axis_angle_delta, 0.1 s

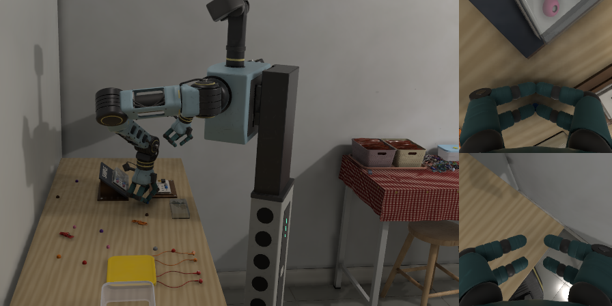R 412 -392 83, 39 -17 -91, -42 -91 0, 21, tips 19 -19 109, 19 18 109, -19 18 109, -19 -18 109. L 341 86 2, 8 -2 -100, -21 -98 0, 0, tips 19 7 108, 19 -7 108, -19 -9 109, -19 9 109. Base. Camera -456 1812 765, 26 -92 -29, -96 -29 6

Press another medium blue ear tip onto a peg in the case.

right position: 0.0 0.0 0.0; thumb: 0.0 0.0 0.0; index: 0.0 0.0 0.0; middle: 0.0 0.0 0.0; ring: 0.0 -0.1 0.0
left position: 0.1 -0.4 0.5; rotation: -0.24 -0.94 -0.25 7.5; gripper: 0.0; thumb: 0.0 -0.1 -0.1; index: 0.0 0.1 -0.1; middle: 0.0 0.2 -0.1; ring: 0.0 -0.2 -0.1
